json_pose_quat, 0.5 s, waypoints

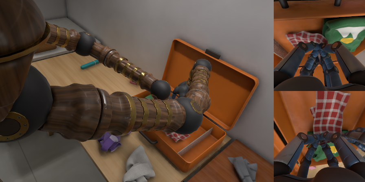R 812 -84 96, -14 15 -98, -68 70 21, 2, tips 0 -9 177, 11 -1 177, -1 12 179, -10 0 177. L 710 -82 95, 41 15 -90, -65 74 -18, 2, tips 0 9 177, 9 -1 177, -1 -12 177, -11 1 177. Base. Camera 69 -548 850, 54 58 -61, 77 -63 8
{"right": {"position": [0.812, -0.084, 0.096], "rotation": [0.036, 0.373, -0.922, -0.098], "gripper": 0.002, "thumb": [0.000, -0.009, 0.177], "index": [0.011, -0.001, 0.177], "middle": [-0.001, 0.012, 0.179], "ring": [-0.010, 0.000, 0.177]}, "left": {"position": [0.710, -0.082, 0.095], "rotation": [0.222, -0.363, 0.905, -0.008], "gripper": 0.002, "thumb": [0.000, 0.009, 0.177], "index": [0.009, -0.001, 0.177], "middle": [-0.001, -0.012, 0.177], "ring": [-0.011, 0.001, 0.177]}, "base": [0.000, 0.000, 0.000]}

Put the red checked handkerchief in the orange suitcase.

{"right": {"position": [0.812, -0.123, 0.086], "rotation": [0.019, 0.371, -0.915, -0.160], "gripper": 0.000, "thumb": [0.000, 0.010, 0.164], "index": [-0.018, 0.000, 0.156], "middle": [0.000, -0.022, 0.154], "ring": [0.019, 0.000, 0.156]}, "left": {"position": [0.709, -0.122, 0.084], "rotation": [0.245, -0.361, 0.898, 0.048], "gripper": 0.000, "thumb": [0.000, -0.010, 0.164], "index": [-0.019, 0.000, 0.156], "middle": [0.000, 0.017, 0.156], "ring": [0.019, 0.000, 0.156]}}
